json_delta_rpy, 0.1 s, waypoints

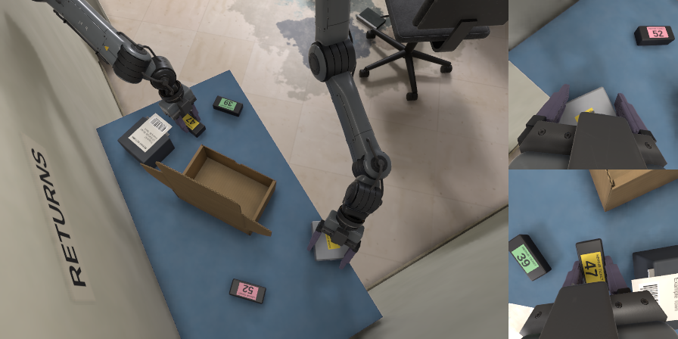R 323 -26 50, 8 25 -96, 95 -30 0, 43. L 541 506 39, 63 -8 -77, -13 -99 0, 86. Camera 726 384 988, -33 -16 -93, -39 92 -2

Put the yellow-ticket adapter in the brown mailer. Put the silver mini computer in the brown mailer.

{"right": {"position": {"x": 0.6, "y": 3.0, "z": 4.1}, "rotation": {"roll": 0.2, "pitch": -0.5, "yaw": -1.7}, "grip": 0.35}, "left": {"position": {"x": -1.2, "y": -0.2, "z": -3.1}, "rotation": {"roll": -0.1, "pitch": 0.4, "yaw": 0.1}}}
